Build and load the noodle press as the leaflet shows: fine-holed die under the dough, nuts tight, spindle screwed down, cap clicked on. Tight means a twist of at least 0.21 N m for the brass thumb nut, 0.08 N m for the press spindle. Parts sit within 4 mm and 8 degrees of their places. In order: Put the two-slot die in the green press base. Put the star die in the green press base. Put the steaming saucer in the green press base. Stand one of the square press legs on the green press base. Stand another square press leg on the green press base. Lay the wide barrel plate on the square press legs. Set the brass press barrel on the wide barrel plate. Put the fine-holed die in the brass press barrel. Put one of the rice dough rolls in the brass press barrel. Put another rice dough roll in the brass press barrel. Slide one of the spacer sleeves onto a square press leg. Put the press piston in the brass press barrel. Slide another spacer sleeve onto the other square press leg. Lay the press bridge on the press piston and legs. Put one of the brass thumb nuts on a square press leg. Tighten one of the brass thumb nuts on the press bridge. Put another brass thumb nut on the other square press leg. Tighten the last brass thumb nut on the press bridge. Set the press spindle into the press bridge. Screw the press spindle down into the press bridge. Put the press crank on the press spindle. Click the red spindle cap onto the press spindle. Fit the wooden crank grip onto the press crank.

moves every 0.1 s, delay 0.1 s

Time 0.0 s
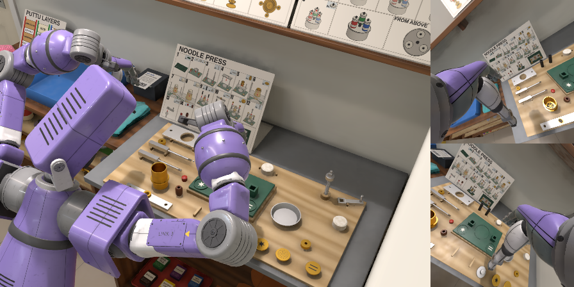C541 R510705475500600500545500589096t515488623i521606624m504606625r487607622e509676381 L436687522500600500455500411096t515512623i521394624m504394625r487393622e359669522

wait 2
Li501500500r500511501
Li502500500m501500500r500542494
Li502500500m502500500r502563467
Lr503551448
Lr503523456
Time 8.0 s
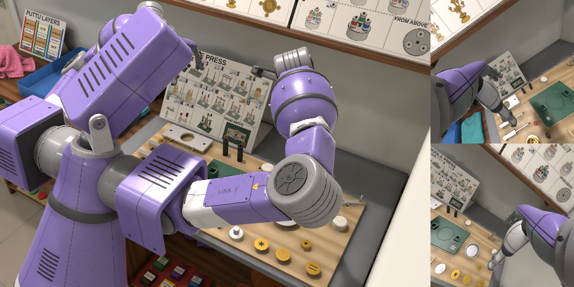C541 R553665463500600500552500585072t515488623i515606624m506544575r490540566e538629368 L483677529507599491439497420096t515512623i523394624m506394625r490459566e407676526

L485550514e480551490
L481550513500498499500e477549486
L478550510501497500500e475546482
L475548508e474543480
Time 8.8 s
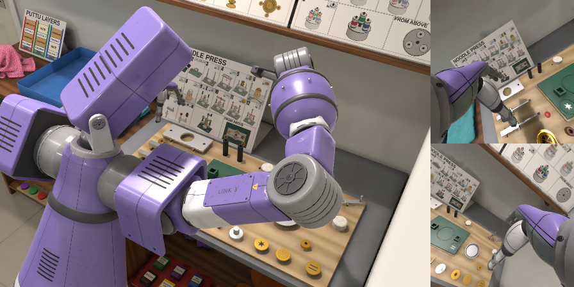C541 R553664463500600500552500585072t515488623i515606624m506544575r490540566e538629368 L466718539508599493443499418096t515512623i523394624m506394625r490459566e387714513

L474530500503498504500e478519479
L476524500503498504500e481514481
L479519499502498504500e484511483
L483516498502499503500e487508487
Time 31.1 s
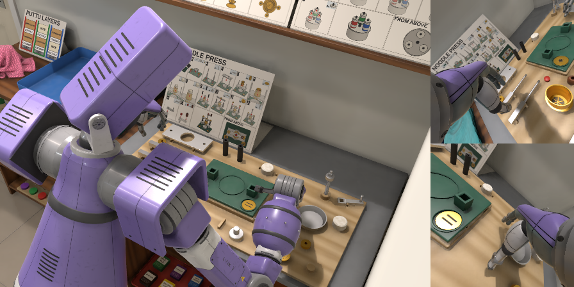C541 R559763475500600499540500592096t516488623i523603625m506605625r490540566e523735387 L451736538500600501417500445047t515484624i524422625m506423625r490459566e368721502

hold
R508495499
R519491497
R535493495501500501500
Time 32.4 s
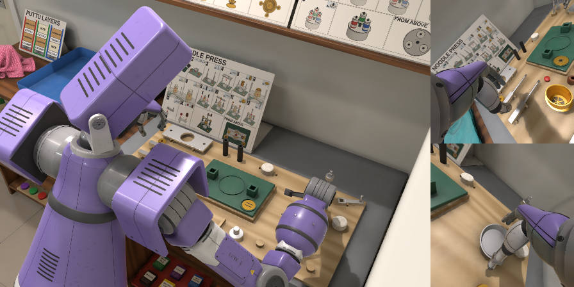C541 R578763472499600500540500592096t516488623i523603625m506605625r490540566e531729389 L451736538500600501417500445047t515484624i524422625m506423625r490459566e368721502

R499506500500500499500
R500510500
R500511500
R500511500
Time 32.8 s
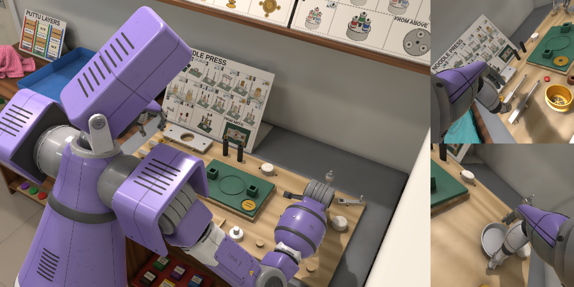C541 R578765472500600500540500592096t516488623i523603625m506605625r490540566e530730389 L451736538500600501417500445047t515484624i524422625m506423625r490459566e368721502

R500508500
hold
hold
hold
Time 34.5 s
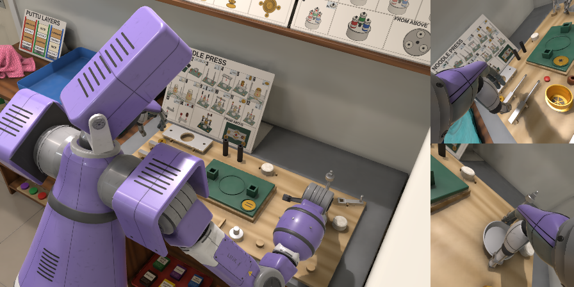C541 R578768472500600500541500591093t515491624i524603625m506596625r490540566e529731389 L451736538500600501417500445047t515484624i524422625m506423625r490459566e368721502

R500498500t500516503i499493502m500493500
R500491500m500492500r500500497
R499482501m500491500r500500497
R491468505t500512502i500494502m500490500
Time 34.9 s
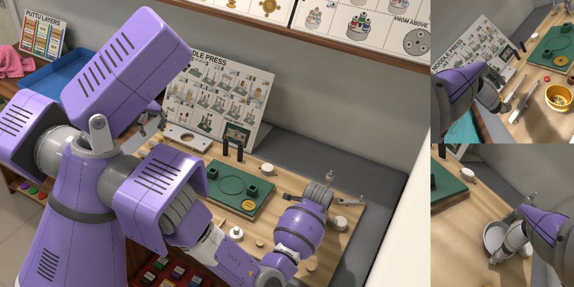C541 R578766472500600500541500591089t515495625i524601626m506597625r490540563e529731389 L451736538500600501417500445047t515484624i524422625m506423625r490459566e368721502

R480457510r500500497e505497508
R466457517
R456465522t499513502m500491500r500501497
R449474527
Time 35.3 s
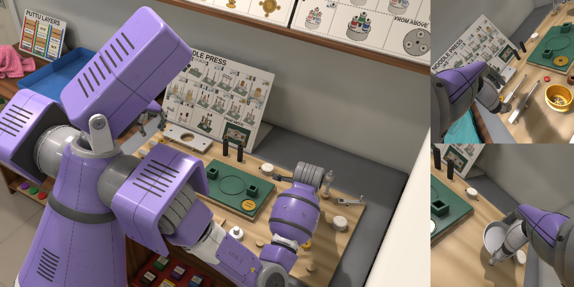C541 R568750477500600500541499591088t515495625i524600626m506596625r490540559e531730391 L451736538500600501417500445047t515484624i524422625m506423625r490459566e368721502

R446482528
R444491528r500501498
R443496529
R443504529
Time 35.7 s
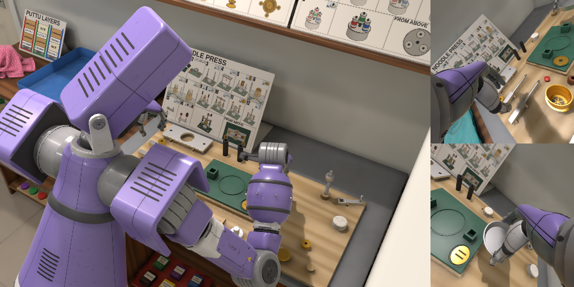C541 R546743489501600500541500591088t514495625i524600626m506596625r490542557e528732401 L451736538500600501417500445047t515484624i524422625m506423625r490459566e368721502

R444510528
R449519526500499500500
R455526523
R470529515
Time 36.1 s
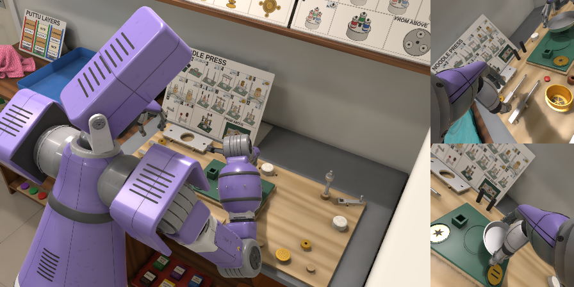C541 R524749500501600500540500592088t514495625i524600626m506596625r490542556e519737412 L451736538500600501417500445047t515484624i524422625m506423625r490459566e368721502

R485525507
R496515502
R499506500
hold
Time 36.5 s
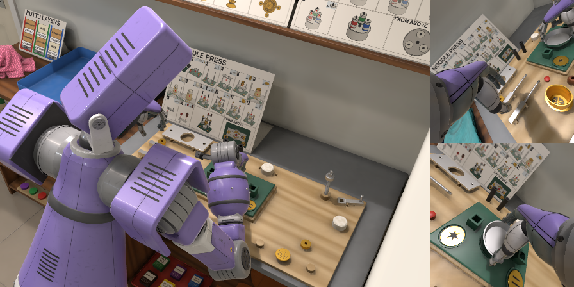C541 R518757503501600500540500592088t514495625i524600626m506596625r490542556e513740413 L451736538500600501417500445047t515484624i524422625m506423625r490459566e368721502

hold
hold
R500500500500500502500
R500501500501500503500
R500502500
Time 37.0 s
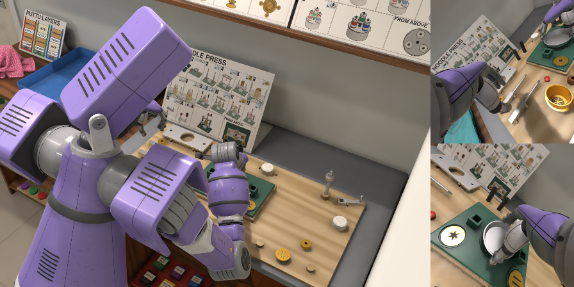C541 R518758503500600500540500592088t514495625i524600626m506596625r490542556e513740413 L451736538500600501417500445047t515484624i524422625m506423625r490459566e368721502

R500503500
R500504500
R500505500
R500504500
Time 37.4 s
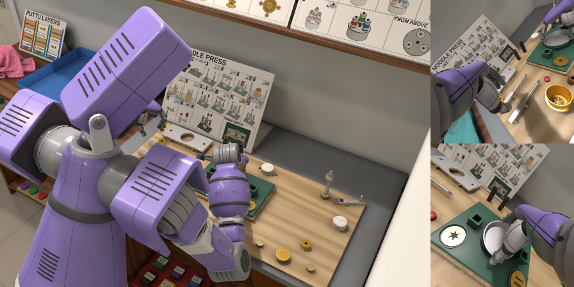C541 R518759503498600501540500592088t514495625i524600626m506596625r490542556e512741412 L451736538500600501417500445047t515484624i524422625m506423625r490459566e368721502

R500504500
R500503500
hold
hold
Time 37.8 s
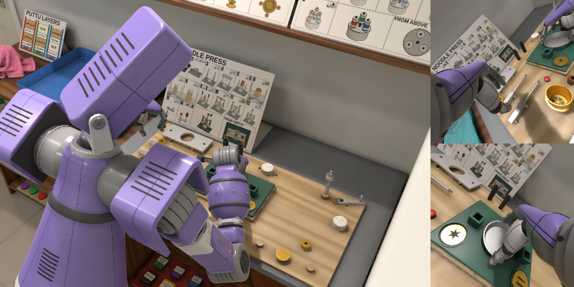C541 R518761503498600501540500592088t514495625i524600626m506596625r490542556e512741411 L451736538500600501417500445047t515484624i524422625m506423625r490459566e368721502

R500500500
hold
Rt501512502i499496501r500501500
Rt500509502i499497501m500493500 L500502500
R500500500500501500500t500503501i500499500m500498500 L499509499502497502500
Rt499500500i501500500m500501500r500499500 L499518499505493504500
Rt499500500i500501500m500502500 L499527499510487509500
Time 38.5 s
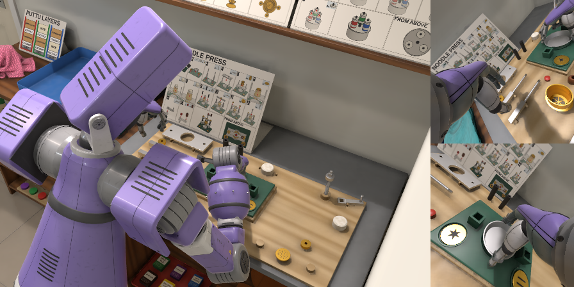C541 R518761503498600501541500591090t515493625i524600626m506596625r490543556e512741411 L451737538499600502417500444047t515484624i524422625m506423625r490459566e368721501

R500499499t500501500 L498533499514481513500
R500492499500499500500 L498535498516479516500
R501485498 L499534498514479516500
R507480489500500500500m500499500 L500529499511484513500
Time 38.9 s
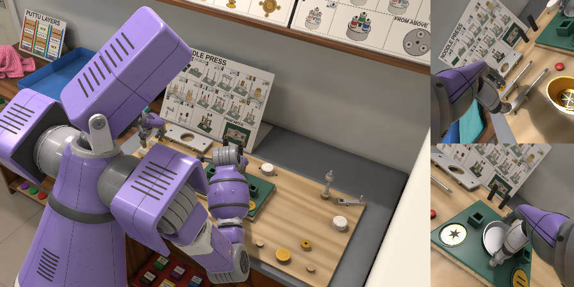C541 R517760503498600501540500591091t514493624i524601626m506598625r490542556e512741411 L449750538480597516433499426047t515484624i524422625m506423625r490459566e373727497

R513482476499501500500i500499500m500499500r500500501 L499521500507490509500
R521487460499502500500t500499500m500504500r500499505 L499512499503495505500
R527493450499503500500t501499500i500501500r500499505
R529498446500504500500t501499500r500499506
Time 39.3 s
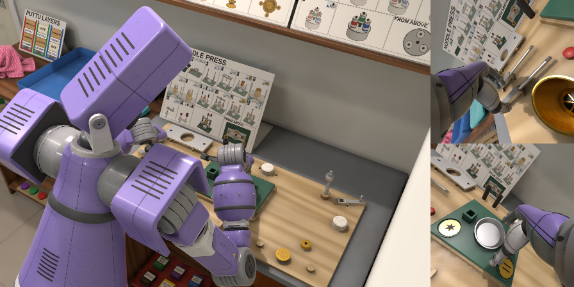C541 R523752494498600501542500591091t514493624i524600626m506598625r490542557e516740405 L448759538464591522447499415047t515484624i524422625m506423625r490459566e380732495

R530501444499504499500r500499505 L500500500
R529504445499504499500i500501500r500499504
R531505444499504499500r500500503
R530508446499504500500e491485444
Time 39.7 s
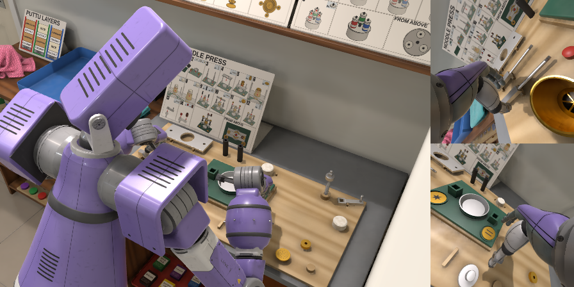C541 R535752471499600501547500588095t515492624i524602626m506602625r490540564e519736381 L448759538464591522447499415047t515484624i524422625m506423625r490459566e380732495

R529510447499504500500e485484448
R528514448499503499500e481484452
R525516453499503499500
R518519465
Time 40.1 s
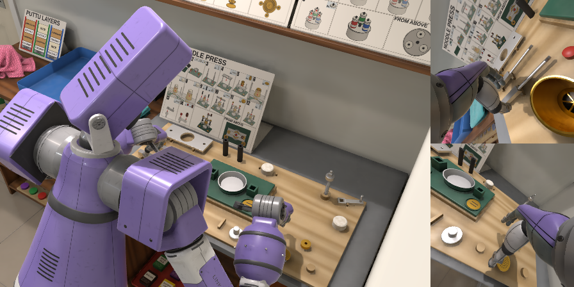C541 R547756448500600500551500586095t515492624i524601626m506602625r490540566e513729359 L448759538464591522447499415047t515484624i524422625m506423625r490459566e380732495

R511517479
R505511491
hold
hold
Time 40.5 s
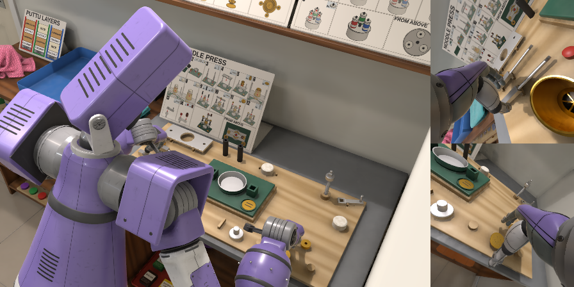C541 R552763438500600500552500585094t515492624i524601626m506602625r490540566e508727351 L448759538464591522447499415047t515484624i524422625m506423625r490459566e380732495

hold
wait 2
L500504501501499500500t500495500i500505500m500505500
L500508502
L501513502t500495500i500505500m500505500
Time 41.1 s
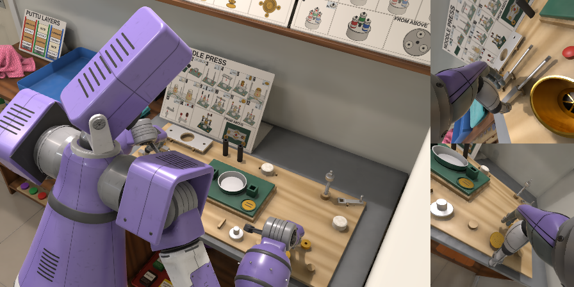C541 R552763438500600499552501585094t515492624i524601626m506602625r490540566e508727351 L448759538464591522447500415045t515483624i524423625m506424625r490459566e380732494

L501516501t500496500i500505500m500505500
L500514500t500496500i500505500m500505500
L500510500i500505500m500505500
L500506500t500496500i500505500m500505500
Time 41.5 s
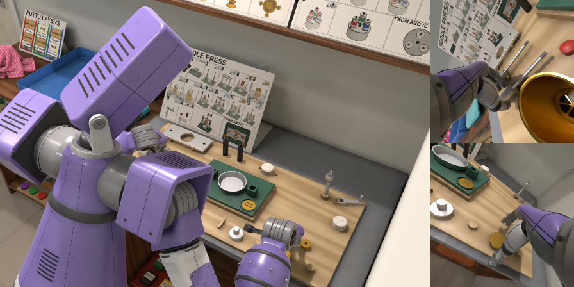C541 R552763438500600499552501585094t515492624i524601626m506602625r490540566e508727351 L449765539464591522448500415032t515477624i524430625m506431625r490459566e380734493

Lt500496500i500505500m501505500
Lt500496500i500505500m501505500
Lt500496500i500505500m500505500
Lt500496500i500505500m500505500
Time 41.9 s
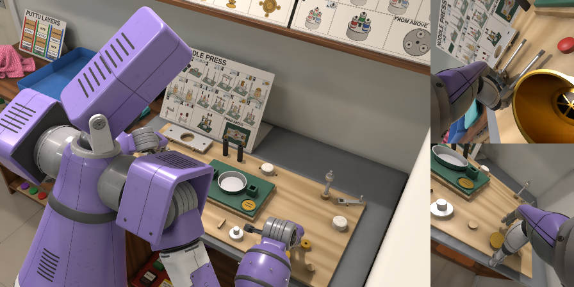C541 R552763438500600499552501585094t515492624i524601626m506602625r490540566e508727351 L449767539464591522448500415021t515473624i524436625m507437625r490459566e380734492

Lt500496500i500505500m500505500
Lt499496500i500506500m500503500
Lt500499500i500501500
Lt500493498i499503498m499504498r500500499
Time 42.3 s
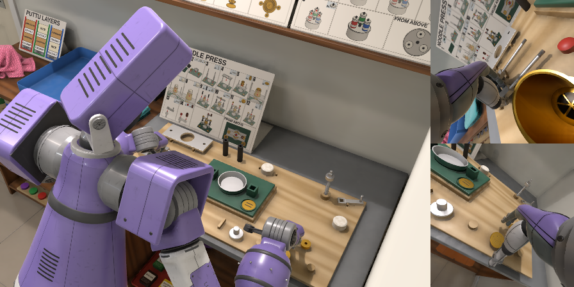C541 R552763438500600499552501585094t515492624i524601626m506602625r490540566e508727351 L449767539464591522448500415013t515470625i524441626m507441626r490459566e380734492

L500499500t501487496i499505497m499506497r500500497
L500493500t501484495i499508497m499508496
L501484500500500498500r500500497
L507472497497500495500t501485495m500508496r500500497
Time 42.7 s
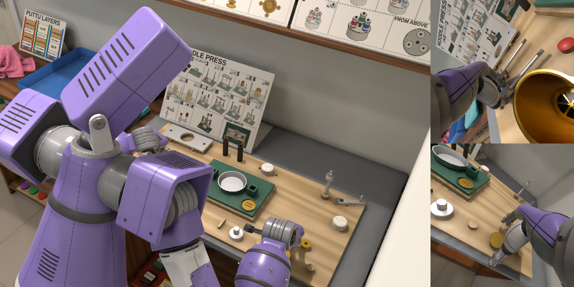C541 R552763438500600499552501585094t515492624i524601626m506602625r490540566e508727351 L449766539464591522448500415011t515468624i524442625m506442625r490459564e380734492

L516462492494500491500
L529461486492500486500r500500497
L538466480489500482500e528503503
L545473477486500478500i498508497r500500497e530506497
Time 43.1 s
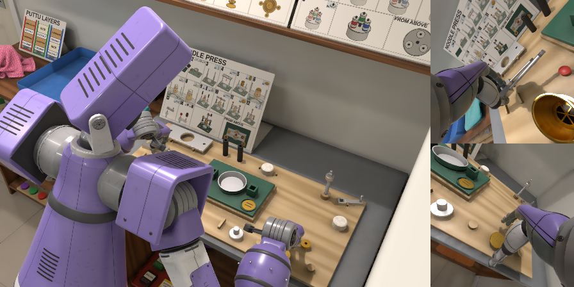C541 R552763438500600499552501585094t515492624i524601626m506602625r490540566e508727351 L455753535476596515448501415011t516468624i524442625m506442625r490459561e385733495

L548479476485500475500e528509490
L549486475484500473500r500499498e525512483
L549490474483500472500
L548493476483500471500
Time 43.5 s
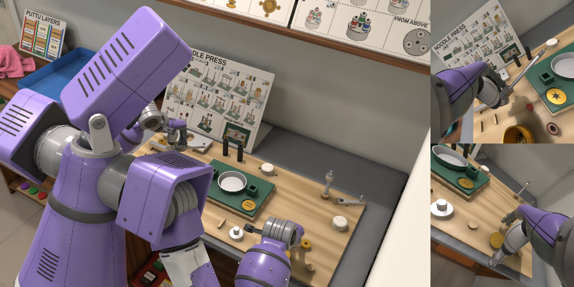C541 R552763438500600499552501585094t515492624i524601626m506602625r490540566e508727351 L476744524510599494447500415011t515468624i524442625m506442625r490459558e397737491

L550495475483500470500r499499499e510512479
L550498475483499471500e501507488
L551500473483500472500e499504492
L552501473484500473500e501502496
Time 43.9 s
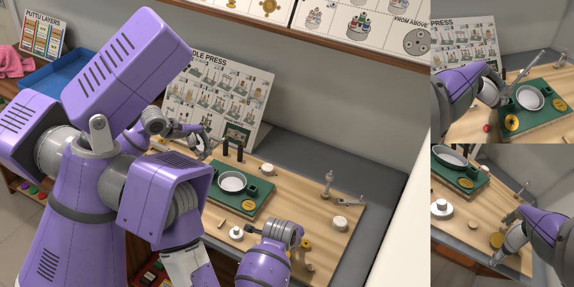C541 R552763437500600499552501585094t515492624i524601626m506602625r490540566e508727351 L498741513548583471448500415011t515468624i524442625m506442625r490458557e402741483

L551503473486500476500e506501497
L549504474488499480500e512499499
L547504475491499483500e518499496
L537504480494500488500
